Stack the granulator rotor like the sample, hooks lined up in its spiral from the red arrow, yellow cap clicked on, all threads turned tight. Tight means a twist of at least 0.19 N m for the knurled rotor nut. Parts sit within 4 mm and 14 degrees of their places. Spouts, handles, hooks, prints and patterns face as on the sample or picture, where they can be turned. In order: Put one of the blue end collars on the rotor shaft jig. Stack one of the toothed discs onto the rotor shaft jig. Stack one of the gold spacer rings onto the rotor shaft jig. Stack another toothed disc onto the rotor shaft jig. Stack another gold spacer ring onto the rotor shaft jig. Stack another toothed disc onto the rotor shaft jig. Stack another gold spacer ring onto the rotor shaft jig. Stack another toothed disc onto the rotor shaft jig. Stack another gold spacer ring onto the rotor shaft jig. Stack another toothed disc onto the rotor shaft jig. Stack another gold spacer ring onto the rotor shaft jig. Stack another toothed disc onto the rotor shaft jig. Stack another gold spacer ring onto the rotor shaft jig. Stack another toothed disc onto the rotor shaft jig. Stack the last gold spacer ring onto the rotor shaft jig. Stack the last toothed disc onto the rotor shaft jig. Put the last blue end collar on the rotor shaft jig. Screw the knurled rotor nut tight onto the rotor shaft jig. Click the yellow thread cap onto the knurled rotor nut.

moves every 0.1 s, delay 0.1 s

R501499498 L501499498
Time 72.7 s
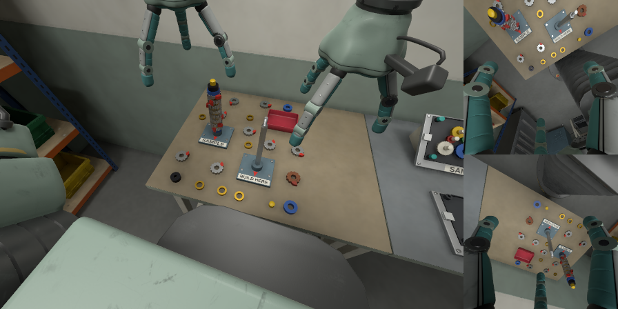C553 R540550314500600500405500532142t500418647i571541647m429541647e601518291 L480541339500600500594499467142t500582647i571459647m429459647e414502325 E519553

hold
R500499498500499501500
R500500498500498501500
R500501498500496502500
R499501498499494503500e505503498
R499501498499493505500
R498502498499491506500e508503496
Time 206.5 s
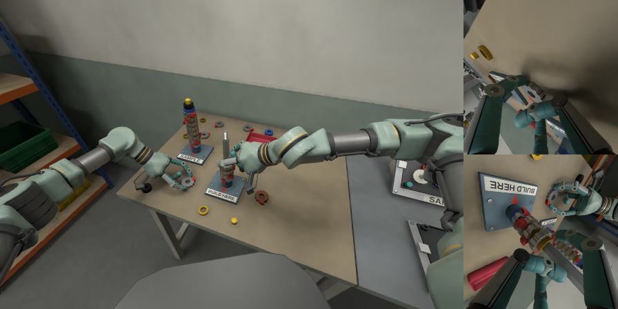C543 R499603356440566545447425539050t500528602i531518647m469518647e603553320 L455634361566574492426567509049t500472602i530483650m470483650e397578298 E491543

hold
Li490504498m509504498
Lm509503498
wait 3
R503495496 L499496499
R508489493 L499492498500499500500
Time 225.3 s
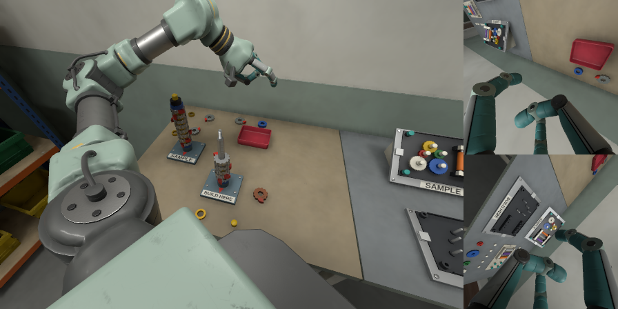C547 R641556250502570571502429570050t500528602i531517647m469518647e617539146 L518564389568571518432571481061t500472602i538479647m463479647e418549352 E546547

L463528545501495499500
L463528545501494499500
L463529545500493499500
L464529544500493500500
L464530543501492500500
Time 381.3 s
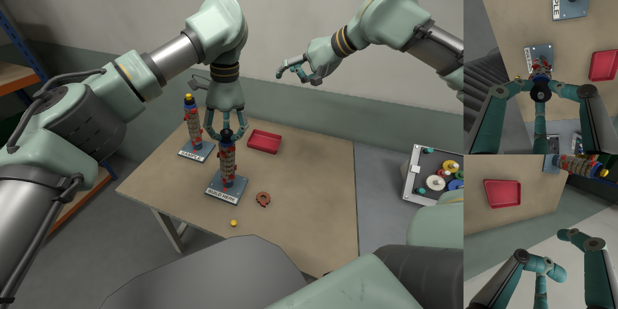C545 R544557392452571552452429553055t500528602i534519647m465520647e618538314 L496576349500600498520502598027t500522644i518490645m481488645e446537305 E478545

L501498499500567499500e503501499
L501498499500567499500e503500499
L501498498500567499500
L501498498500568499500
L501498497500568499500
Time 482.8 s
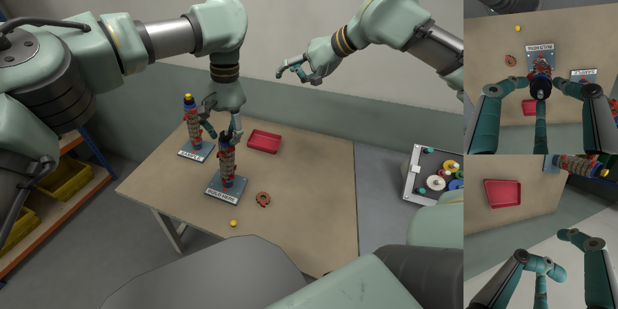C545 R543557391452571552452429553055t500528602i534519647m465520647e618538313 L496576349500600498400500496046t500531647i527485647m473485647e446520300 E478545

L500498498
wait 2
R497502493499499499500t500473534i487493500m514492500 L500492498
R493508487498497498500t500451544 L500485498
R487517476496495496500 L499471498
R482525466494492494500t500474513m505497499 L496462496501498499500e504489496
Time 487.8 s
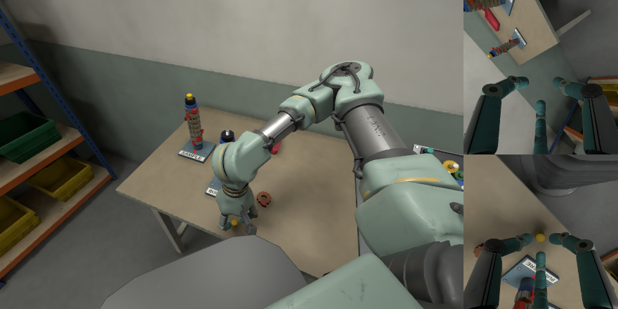C545 R502626314500600500401500514032t500476646i521512647m479512647e560545347 L378557309533570563467571438046t500531647i527485647m473485647e358543207 E478545

R501513499
R501508500
R501504499
hold
hold
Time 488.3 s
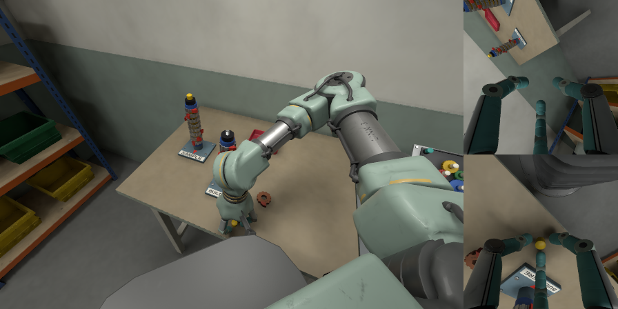C545 R502630314500600500401500514032t500476646i521512647m479512647e560549347 L378557309533570563467571438046t500531647i527485647m473485647e358543207 E478545

hold
Rt500504500i496497500m504497500
hold
Rt500504500i495497500m505498500
Rt500504501i495497500m505498500
Rt500504501i495497500m505498500
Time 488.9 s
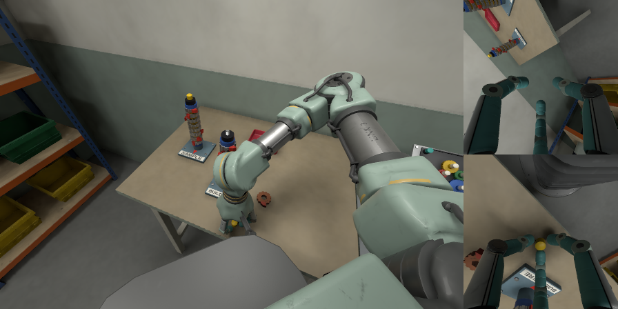C545 R502631314500600500401500514022t500480646i516510647m484509647e560549347 L378557309533570563467571438046t500531647i527485647m473485647e358543207 E478545

Rt500505500i495497500m505497500
Rt500506500i495497500m505497500
Rt500503499i497498499m502498499
Rt500506497i492496496m507496496
Rt500509494i488493492m512493492
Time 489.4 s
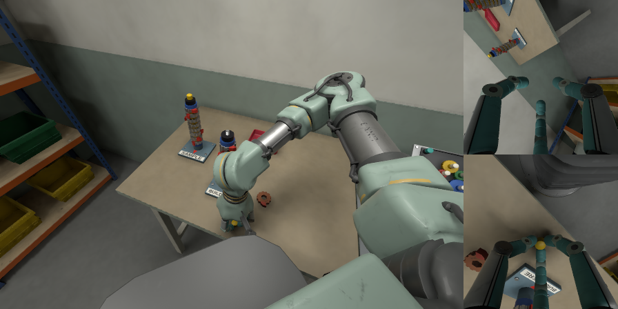C545 R502630314500600500401500514015t500484648i513507648m487508648e560549347 L378557309533570563467571438046t500531647i527485647m473485647e358543207 E478545

Rt500510495i487492492m513492492
Rt500510495
Ri488493493m512493493
hold
hold
R501494500
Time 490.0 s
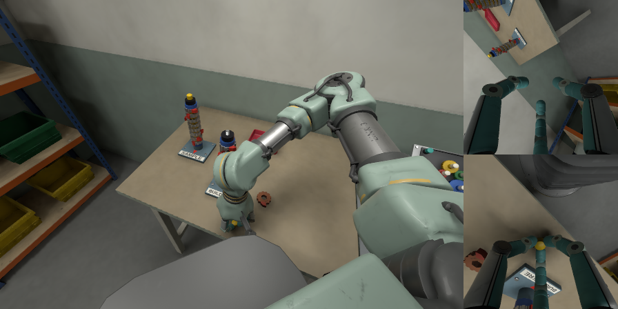C545 R502630314500600500401500514013t500485646i512507647m488507646e560549347 L378557309533570563467571438046t500531647i527485647m473485647e358543207 E478545

R501489500
R500481501
R498474501
R492462506
R487451510
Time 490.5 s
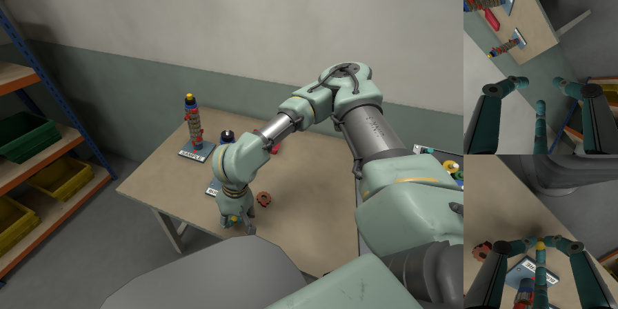C545 R501622315500600500401500514013t500485646i512507647m488507646e560541346 L378557309533570563467571438046t500531647i527485647m473485647e358543207 E478545

R483442515
R483438517
R485437519e501459489
R487437521500499500500
R492438525
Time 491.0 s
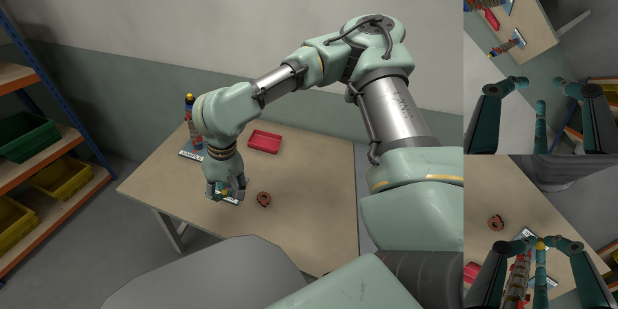C545 R494596323500600500401500514013t500485646i512507647m488507646e560521342 L378557309533570563467571438046t500531647i527485647m473485647e358543207 E478545

R496439530
R501442535
R505447540
R510456544
R513467545
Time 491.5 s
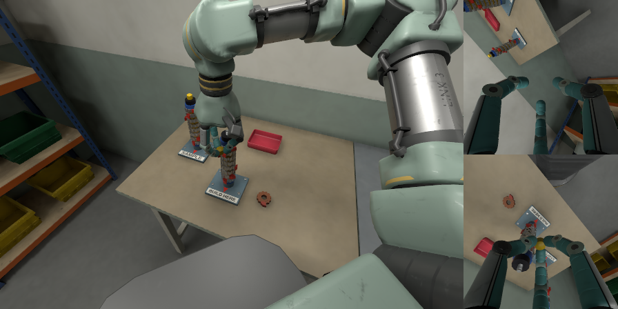C545 R493571339500600500401500513013t500485646i512507647m488507646e564509337 L378557309533570563467571438046t500531647i527485647m473485647e358543207 E478545

R513481537
R511492526
R507499513
hold
hold
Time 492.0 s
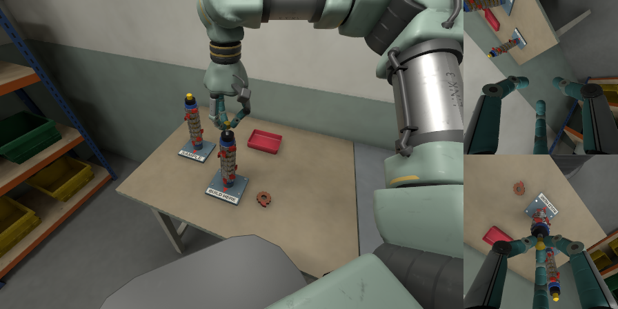C545 R497567350500600500401500513013t500485646i512507647m488507646e566509336 L378557309533570563467571438046t500531647i527485647m473485647e358543207 E478545

R501499499
hold
hold
R501501499
R501504499
R501506499
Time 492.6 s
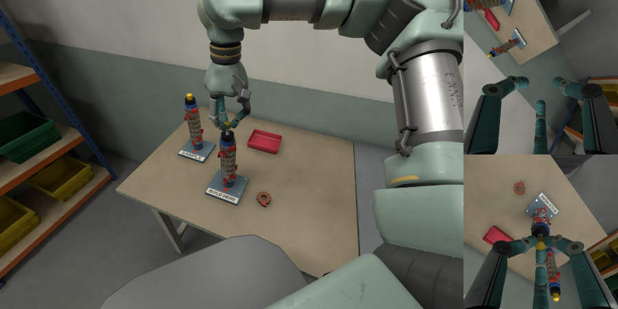C545 R497568350500600500401500513013t500485646i512507647m488507646e566510336 L378557309533570563467571438046t500531647i527485647m473485647e358543207 E478545

R502506499500500501500
R502505499
R502504499
Rt500509496i487494493m513494493
hold
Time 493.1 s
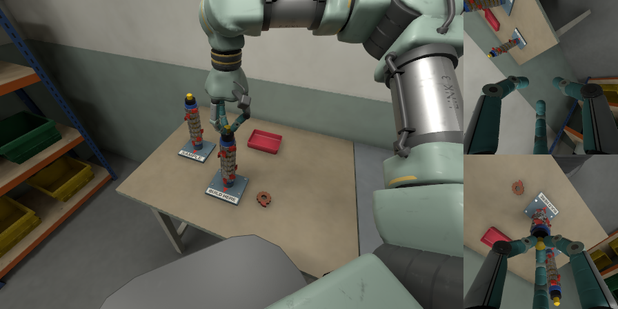C545 R497570350499600500401499513013t500485646i512507647m488507646e567512337 L378557309533570563467571438046t500531647i527485647m473485647e358543207 E478545

hold
R501501499
R501503499
R501503499
hold
hold
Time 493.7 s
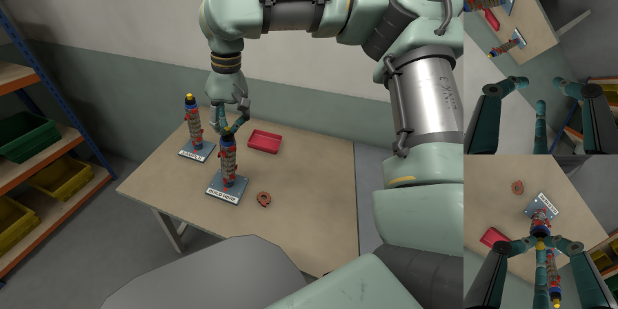C545 R497571350499600500401499513013t500485646i512507647m488507646e567512337 L378557309533570563467571438046t500531647i527485647m473485647e358543207 E478545

hold
Rt500497499i503502500m497502500
hold
Rt500496499
Rt500496500i503502500m497502500
Rt500495501m497501500
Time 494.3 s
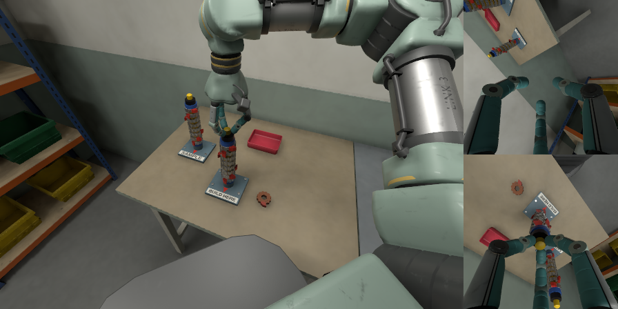C545 R497571350499600500401499513019t500481645i514509647m485509646e567512337 L378557309533570563467571438046t500531647i527485647m473485647e358543207 E478545

Rt500497501i503502500m496501500
Ri503502500m497501500
Ri503501500
Ri502501500m498501500
hold
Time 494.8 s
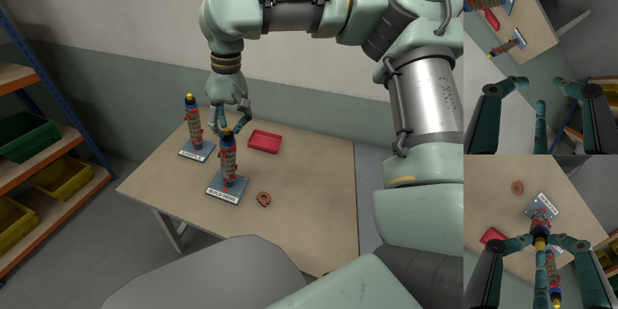C545 R497571350499600500401499513029t500477646i519511647m480511646e567512337 L378557309533570563467571438046t500531647i527485647m473485647e358543207 E478545

hold
R502495499
R502491499
R502487499500500499500
R501488499
R501491499
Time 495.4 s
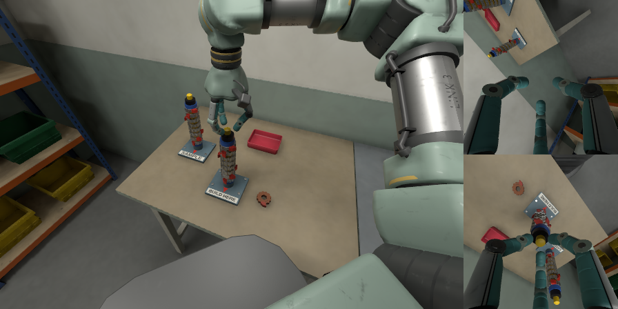C545 R497568349500600500401500513030t500477646i519511647m480511646e566510336 L378557309533570563467571438046t500531647i527485647m473485647e358543207 E478545

hold
hold
hold
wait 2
Rt500515500i491495501m509495501
hold
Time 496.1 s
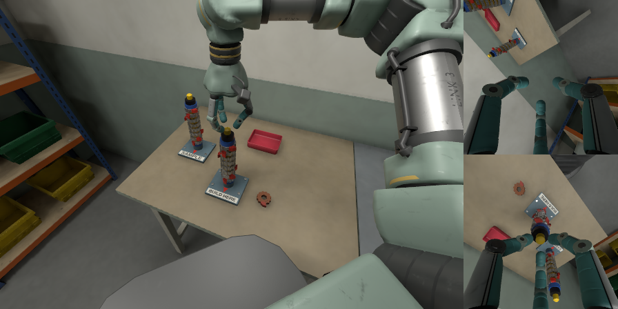C545 R497567349500600500401500513025t500480647i518511647m481511647e566509336 L378557309533570563467571438046t500531647i527485647m473485647e358543207 E478545

Ri490494500m510494500
Ri493496499m508496499
Rm505497499
hold
hold
hold
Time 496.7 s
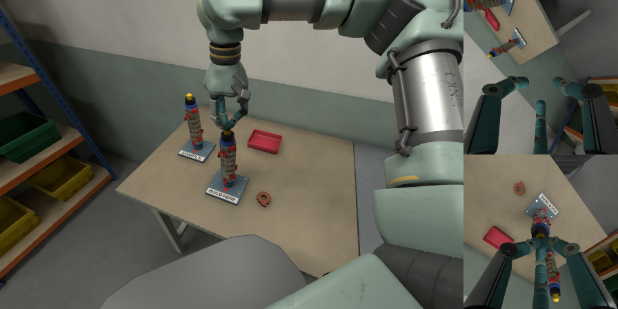C545 R497567349500600500401500513001t500492647i508505647m492504647e566509336 L378557309533570563467571438046t500531647i527485647m473485647e358543207 E478545

hold
R502502500
R502505500
R502508500
R502509499501501500500
R502510499i498499499m502499499
R502513499t500501500i497499498
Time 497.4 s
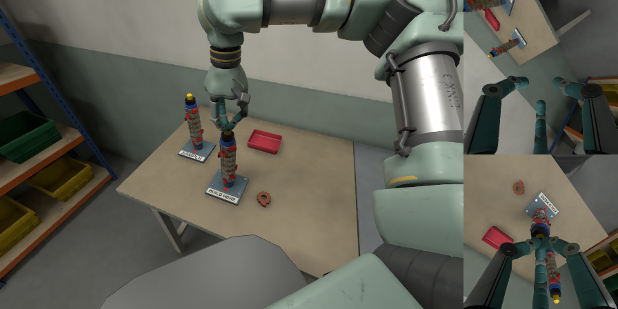C545 R497569350500600501401500514002t500492647i508504647m492504647e567510337 L378557309533570563467571438046t500531647i527485647m473485647e358543207 E478545

R502516500i496499498m504499499
R502517500t500502500i496498498m505499499
R502517500i494498498m506499499
Rt500503500m507499499
hold
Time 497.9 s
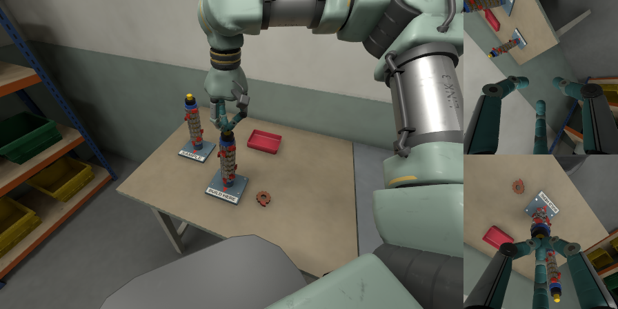C545 R497569351499600502401499514001t500492647i508504647m492504647e566511338 L378557310533570563467571438046t500531647i527485647m473485647e358543209 E478545

R502517500
R502514500
R502511500
R502505500
R502500499
R502497499t500500498i498499499m501500498
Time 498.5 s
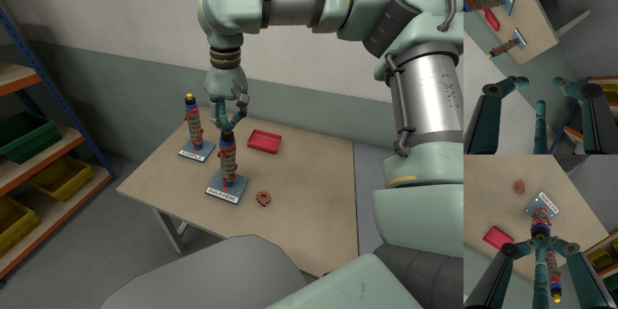C545 R497569350500600501401500514001t500492647i508504647m493504647e566510337 L378557310533570563467571438046t500531647i527485647m473485647e358543208 E478545

R502494499i497499499
Ri496499498
Ri498499499m500499500
R501497498t500501501i499500500
R501498499i500499500m501500500
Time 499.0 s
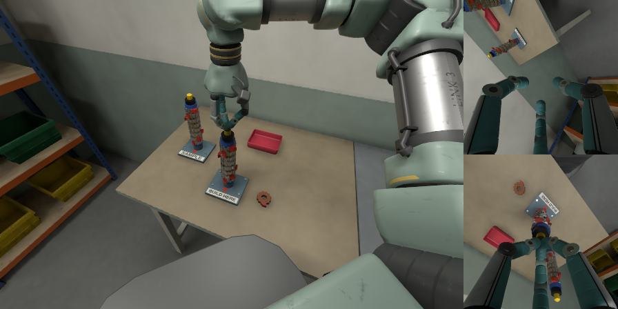C545 R497567350500600501401500514001t500491646i507504647m492504646e566509336 L378557309533570563467571438046t500531647i527485647m473485647e358543207 E478545

Ri500500499m501500500
Rt500490500i509505500m490506500
Rt500486499i509505499m491505499
Rt500488500i510506500m490506500
Ri507504500
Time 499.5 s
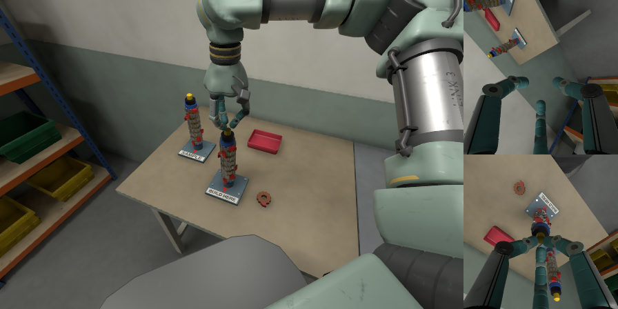C545 R497567350500600501401500514019t500481646i514508646m485509646e566509336 L378557309533570563467571438046t500531647i527485647m473485647e358543207 E478545

hold
Rt500499500m498501500
hold
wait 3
R502503499
R502507499
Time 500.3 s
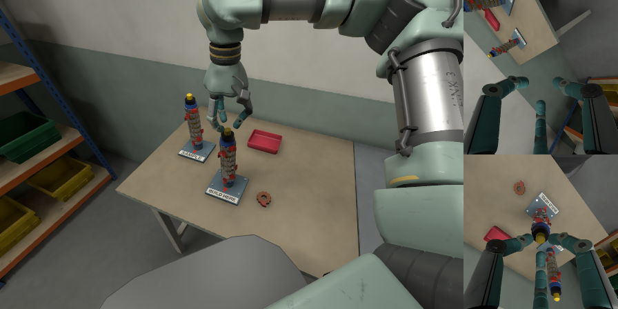C545 R497567350500600501401500514029t500477647i520511646m480512646e566509336 L378557309533570563467571438046t500531647i527485647m473485647e358543207 E478545

R502511499
R501510499
R501507499
hold
hold
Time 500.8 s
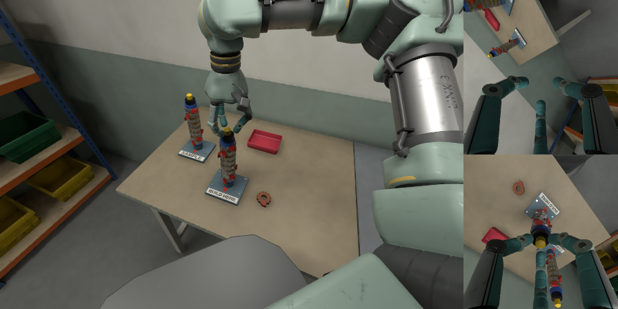C545 R497571350500600501401500514029t500477647i520511646m480512646e567512337 L378557309533570563467571438046t500531647i527485647m473485647e358543207 E478545

hold
Rt500503501i497499501m503498501
hold
Rt500503501
Rt500503500i498498500m503499500
Rt500503500i498498500m503499500
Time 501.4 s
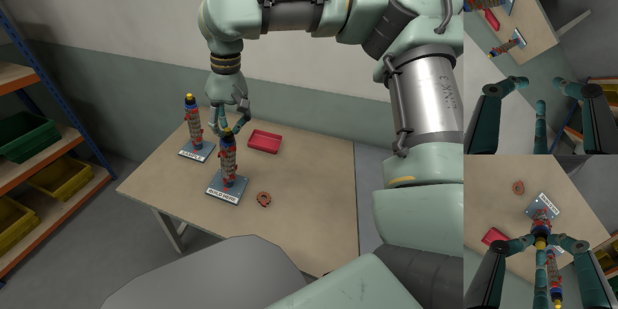C545 R497571350500600501401500514023t500480648i517510647m483510647e567512337 L378557309533570563467571438046t500531647i527485647m473485647e358543207 E478545

Rt500504500i498498500m503498500
Rt500504500i497499500
Rt500505499i497499500m502498500
Rt500505499i497499500m503498500
Rt500506499i498498500
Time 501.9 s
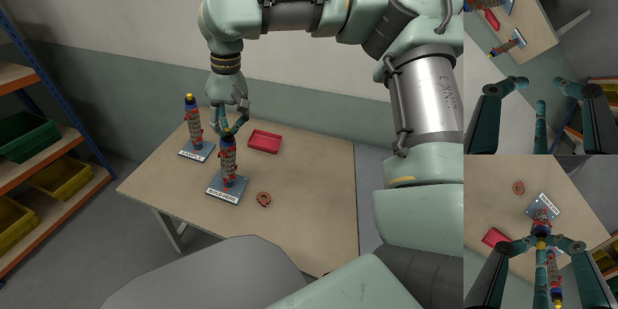C545 R497571350500600501401500514015t500485648i514508648m486508648e566512337 L378557309533570563467571438046t500531647i527485647m473485647e358543207 E478545

Ri498498500
Rt500507498m503498500
Rt500510496i498498500
Rt500511495i497497500m504497499
R500498500i497497499
R500498500499499501500
hold
R500498499
R500498499
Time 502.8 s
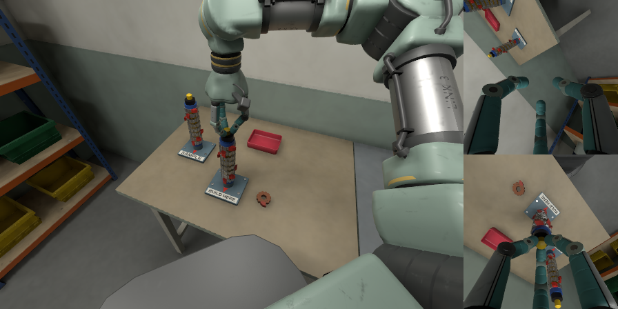C545 R497571350500600500401500513014t500487648i514508649m487508649e567512337 L378557309533570563467571438046t500531647i527485647m473485647e358543207 E478545

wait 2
Rt500497500i503501500m497501500
hold
Rt500497500i503502500m497502500
Rt500497500i502502500m498502500
Rt500497500i502502500m498502500
Rt500497499i503502500m497502500
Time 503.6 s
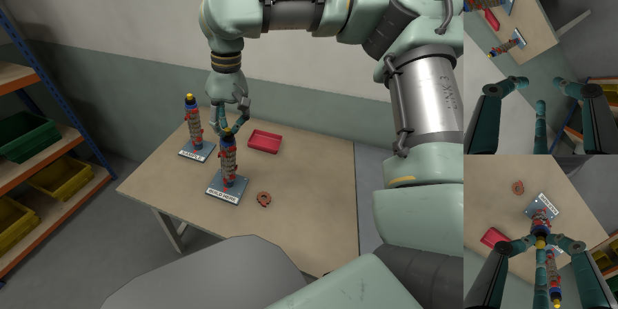C545 R497571350500600500401500513022t500482649i517510649m483510649e567512337 L378557309533570563467571438046t500531647i527485647m473485647e358543207 E478545

Rt500497499
Rt500497499i503501499m497501499
Rt500497499i503501500m497501500
Rt500497499i503501500m497501500
Rt500497499i502502500m497501500
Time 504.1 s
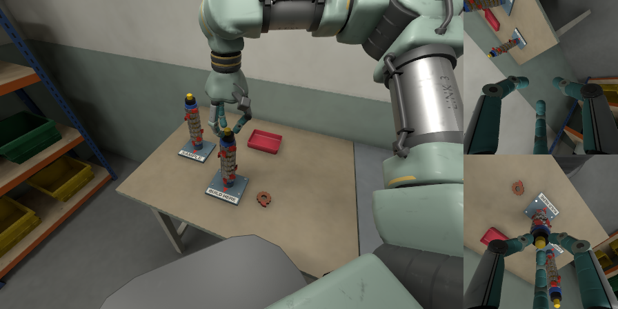C545 R497571350500600500401500513031t500477647i521512649m480512649e567512337 L378557309533570563467571438046t500531647i527485647m473485647e358543207 E478545

Rt500496499i502502499m497501499
Rt500496499i502502499m497501499
R501498499t500499500i501500498m499501498
R501492499t500492501i508504499m493505499
R502484500t500484500i515508499m486509499
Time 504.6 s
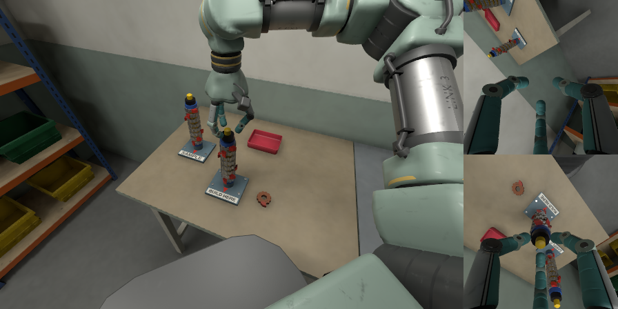C545 R497571350500600500401500513038t500472646i523514647m476513647e567511337 L378557309533570563467571438046t500531647i527485647m473485647e358543207 E478545

R503471500501500502500t500481500i517510500m483510500
R505461501501500506500
R515456507502500512500
R526459514502500518500
R535468520503501520500
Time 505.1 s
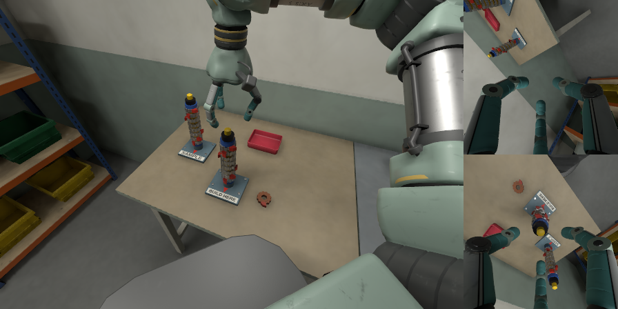C545 R499557351491600501401491513079t500452647i541524647m459524647e576508333 L378557309533570563467571438046t500531647i527485647m473485647e358543207 E478545

R536477522503501520500
R529486518502500515500
R519491512502500510500
R509495505501500505500
hold
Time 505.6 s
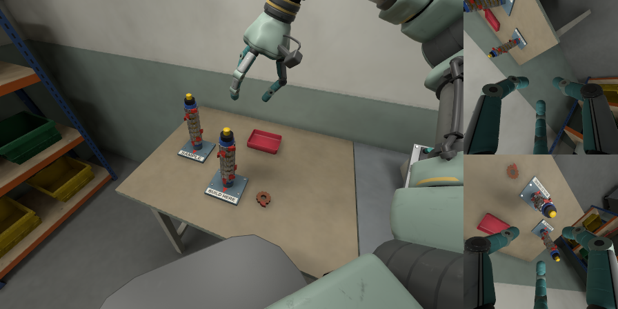C545 R510549359467594505407467513079t500452647i541524647m459524647e591515329 L378557309533570563467571438046t500531647i527485647m473485647e357543207 E478545

hold
hold
hold
hold
hold
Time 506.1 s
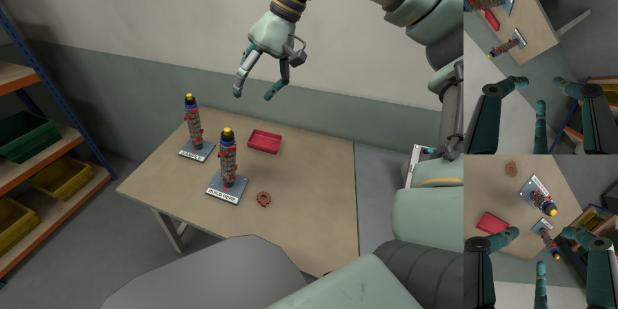C545 R511548359466594505407466513079t500452647i541524647m459524647e592516329 L378557309533570563467571438046t500531647i527485647m473485647e358543207 E478545

hold
hold
hold
hold
hold
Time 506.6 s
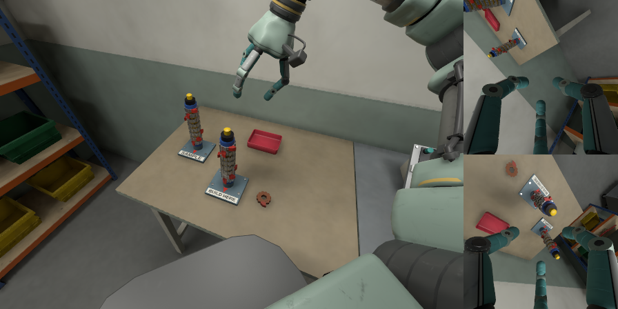C545 R511548359466594505407466513079t500452647i541524647m459524647e592516329 L378557309533570563467571438046t500531647i527485647m473485647e358543207 E478545

done
